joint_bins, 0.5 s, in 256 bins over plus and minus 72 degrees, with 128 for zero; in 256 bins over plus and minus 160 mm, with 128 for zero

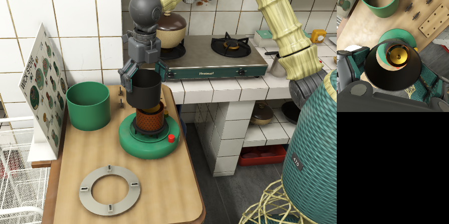R joints 154 35 38 105 -45 -76 106, 667 -216 256, 1 0 -100, -91 -41 -1, 107. Torso joints 500. Camera 756 587 800, -16 -76 -63, -98 16 6

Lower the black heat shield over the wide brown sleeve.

130 130 126 134 127 130 130 222 128
